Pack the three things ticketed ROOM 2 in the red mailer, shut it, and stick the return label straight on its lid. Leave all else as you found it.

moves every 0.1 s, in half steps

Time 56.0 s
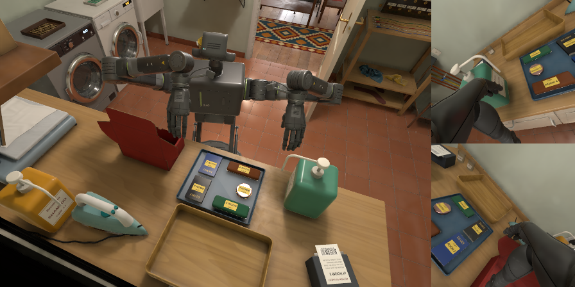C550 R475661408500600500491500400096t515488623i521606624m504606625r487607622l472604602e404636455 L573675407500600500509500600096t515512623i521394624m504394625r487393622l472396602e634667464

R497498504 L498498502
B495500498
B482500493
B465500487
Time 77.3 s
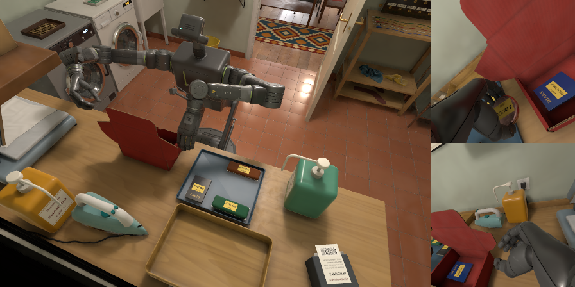C550 R376667443573561467459500409020t515529624i521564626m504564625r488565622l472567609e350676551 L474689411501600500536500593059t515490624i521416625m504415625r487421622l473420609e558653444

L373500542e380470488
L373500544e376476495
L373500542e373484503
L376500540e373490511
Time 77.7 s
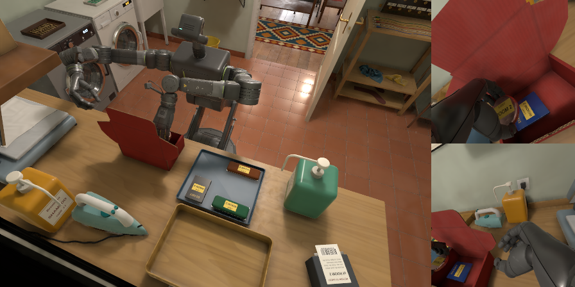C550 R376667443573561467459500409020t515529624i521564626m504564625r488565622l472567609e350676551 L445690420501600500536500593059t515490624i521416625m504415625r487421622l473420609e533648443

L382498537e378494518
L395500536e391500523
L423498527t500483498
L449500518
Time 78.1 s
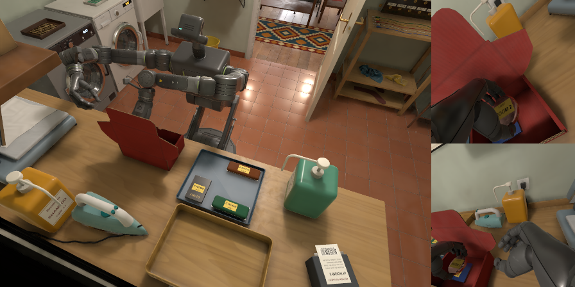C550 R376667443573560467459500409020t515529624i521564626m504564625r488565622l472567609e350676551 L423690427501600500536500593059t515490624i521416625m504415625r487421622l473420609e512647447

L476496509
hold
hold
hold
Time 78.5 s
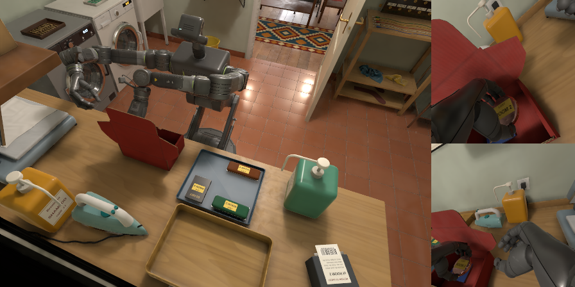C550 R377667443573561467459500409020t515529624i521564626m504564625r488565622l472567609e350676551 L420690429500600500536500593059t515490624i521416625m504415625r487421622l473420609e508647448

hold
hold
hold
L504498499
hold
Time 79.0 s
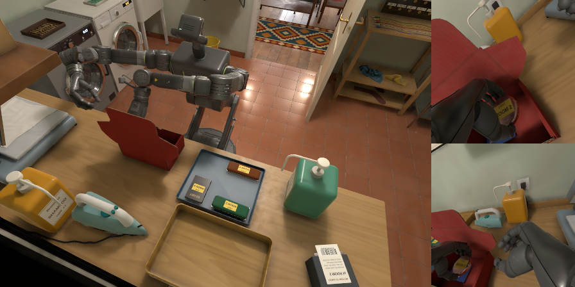C550 R376667443573560467459500409020t515529624i521564626m504564625r488565622l472567609e350676551 L420690428500600500536500593059t515490624i521416625m504415625r487421622l473420609e509648448

hold
hold
L502526498
L501556494
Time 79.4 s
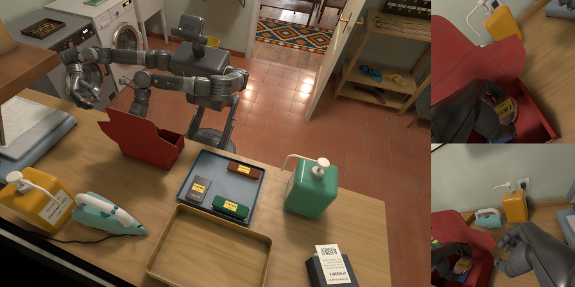C550 R376667443573560467459500409020t515529624i521564626m504564625r488565622l472567609e350676551 L420694428500600500536500593059t515490624i521416625m504415625r487421622l473420609e509648448

L502582492e493534484
L501584496
L502582500
L504572503
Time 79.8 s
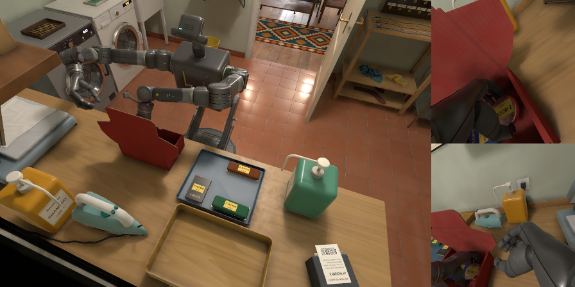C550 R376667443573561467459500409020t515529624i521564626m504564625r488565622l472567609e350676551 L419710427500600500536500593059t514490624i521416625m504415625r487421622l473420609e508655444

L504554503
L502536500
L502518502
hold
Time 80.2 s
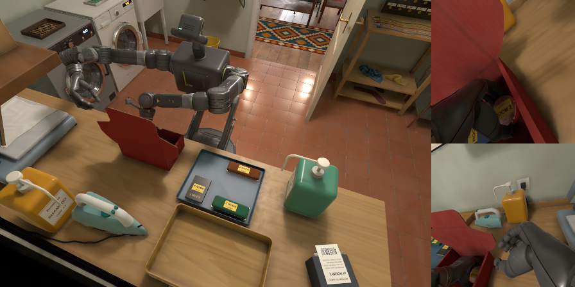C550 R376667443573561467459500409020t515529624i521564626m504564625r488565622l472567609e350676551 L419717427500600500536500593059t514490624i521416625m504415625r487421622l473420609e508660443

L504498503
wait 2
Lt500491500i500506500m500503500
Lt500499500i500500501m500501500
Lt500501500i500499500m500499500r500499500l500499500
Lt500501500i500498500m500498500r500498500l500498500
Lt500502500m500498500r500497500l500497500
Lt500503500i500497500m500497500r500496500l500496500
Lt500505500i500496500m500495500r500491500l500492500
